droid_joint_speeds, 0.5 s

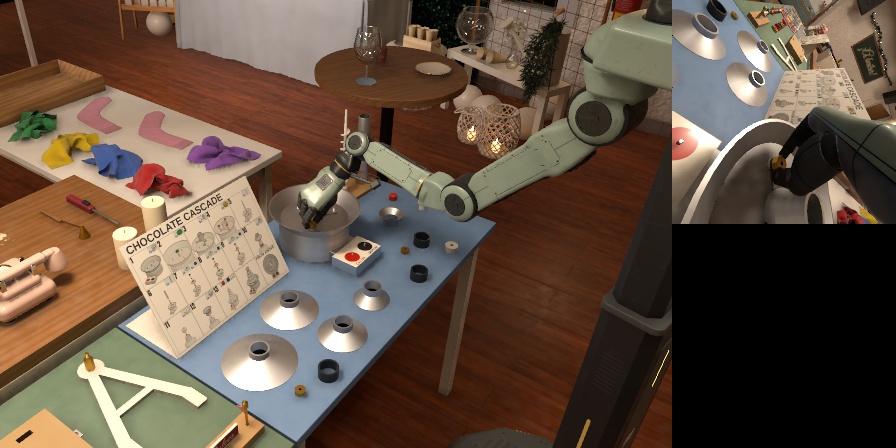R joints -3 35 64 37 -80 -95, 743 154 120, 34 1 -94, -1 100 0, 7, tips 18 38 149, 21 75 149, 9 53 77, -13 50 69. Torso joints 728. Base. Camera -352 1136 1113, 59 -58 -56, -69 -72 3

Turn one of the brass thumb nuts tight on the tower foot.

[-0.09, -0.17, 0.30, -0.29, 0.23, 0.63, 1.00, 0.003, 0.000, 0.001, 0.000, 0.000, 0.000, 0.000, 0.002, -0.004, 0.000, 0.002, -0.004, 0.000, 0.000, 0.000, 0.000]
